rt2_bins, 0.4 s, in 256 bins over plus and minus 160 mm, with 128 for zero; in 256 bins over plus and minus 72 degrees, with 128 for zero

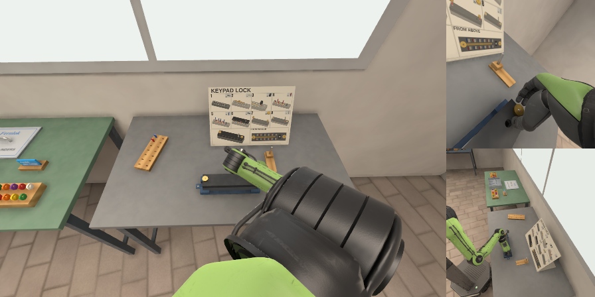R 288 -441 76, 0 -2 -100, -45 -89 2, 32, tips 15 23 124, 24 70 125, 7 71 125, -10 40 65. Base. Head -46 52. Camera 102 -54 786, 43 -45 -78, -72 -70 0

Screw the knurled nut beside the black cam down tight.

0 127 127 129 129 128 141 170 129 128 128 128 128 128 128 128 128 128 128 129 128 128 128 128 128
